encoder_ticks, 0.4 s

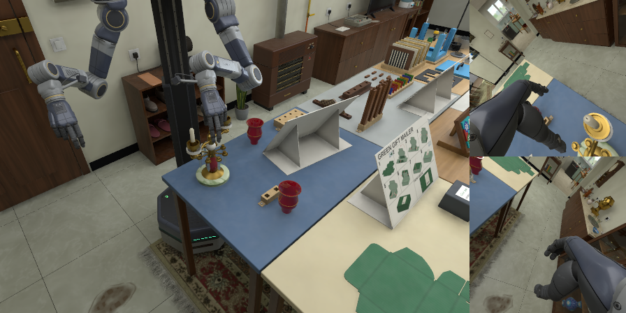R joints 74 32 -47 99 49 -90 -34, 435 -387 307, 1 1 -100, 93 38 1, 60, tips 15 9 124, 24 84 125, 6 84 125, -10 40 66, -21 39 59. L joints 26 35 -63 104 3 -93 51, 487 74 313, 4 0 -100, -99 -16 -4, 96, tips 15 12 123, 24 -105 125, 7 -106 125, -10 -40 66, -21 -39 59. Torso joints 786. Base. Camera 1386 -27 917, -76 16 -63, 20 98 0
2892,2415,1511,3176,2607,1029,1658,60,15,9,124,24,84,125,6,84,125,-10,40,66,-21,39,59,2339,2446,1332,3226,2085,992,2626,96,15,12,123,24,-105,125,7,-106,125,-10,-40,66,-21,-39,59,786,0,0,2048

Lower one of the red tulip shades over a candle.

2892,2415,1511,3175,2607,1029,1657,60,15,9,124,23,84,125,6,85,125,-10,41,65,-21,39,59,2462,2423,1355,3115,2120,1150,2507,96,15,12,123,24,-106,125,7,-107,125,-10,-40,65,-21,-39,59,786,0,0,2048
